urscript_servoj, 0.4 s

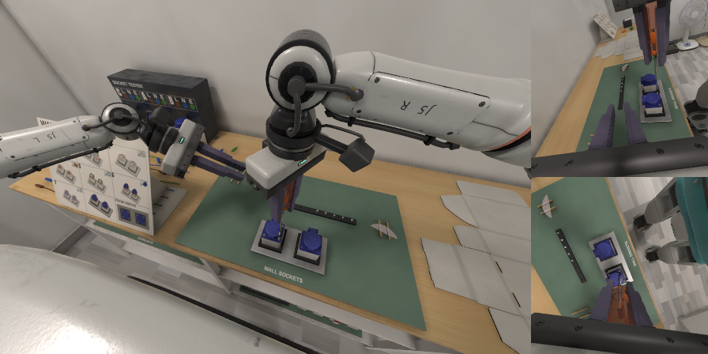R joints 97 4 -81 99 -82 98 -143, 346 53 227, 0 0 -100, -86 51 0, 25. L joints 47 81 -52 117 -54 48 -69, 431 187 215, 26 -79 -55, -96 -19 -19, 20. Torso joints 377. Base. Camera 146 25 545, 64 21 -74, 31 -95 0
servoj([1.6852, 0.0730, -1.4155, 1.7303, -1.4283, 1.7142, -2.5019]) # right
rq_move(206) # right
servoj([0.8289, 1.4153, -0.9159, 2.0495, -0.9411, 0.8307, -1.1973]) # left
rq_move(215) # left
set_torso([0.377])
set_base([0.000, 0.000, 0.0000])

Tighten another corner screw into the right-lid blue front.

servoj([1.6744, 0.0766, -1.4259, 1.7365, -1.4407, 1.7049, -2.5020]) # right
rq_move(255) # right
servoj([0.8291, 1.4141, -0.9160, 2.0484, -0.9415, 0.8314, -1.1969]) # left
set_base([0.000, 0.000, -0.0005])
